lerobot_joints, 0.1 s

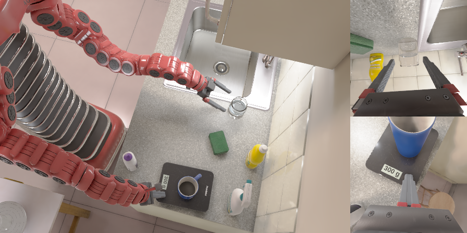R joints 61 34 -33 -7 -145 14 -47, 745 -233 37, 42 27 -86, 53 -85 0, 0. L joints 40 14 -27 14 -33 -17 -8, 839 237 89, 83 8 -56, -9 100 0, 80. Torso joints 747. Camera 843 -366 1355, -13 33 -94, 92 39 1
{"right_j1.pos": 60.8, "right_j2.pos": 33.9, "right_j3.pos": -32.5, "right_j4.pos": -7.1, "right_j5.pos": -145.1, "right_j6.pos": 14.4, "right_j7.pos": -46.6, "right_grip.pos": 0, "left_j1.pos": 39.6, "left_j2.pos": 13.7, "left_j3.pos": -27.0, "left_j4.pos": 14.1, "left_j5.pos": -33.0, "left_j6.pos": -17.2, "left_j7.pos": -7.7, "left_grip.pos": 100, "t1.pos": 746.5}

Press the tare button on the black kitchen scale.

{"right_j1.pos": 64.4, "right_j2.pos": 35.5, "right_j3.pos": -34.2, "right_j4.pos": -6.6, "right_j5.pos": -141.7, "right_j6.pos": 15.5, "right_j7.pos": -44.7, "right_grip.pos": 0, "left_j1.pos": 38.0, "left_j2.pos": 17.5, "left_j3.pos": -22.7, "left_j4.pos": 9.1, "left_j5.pos": -29.1, "left_j6.pos": -13.8, "left_j7.pos": 3.9, "left_grip.pos": 100, "t1.pos": 746.6}
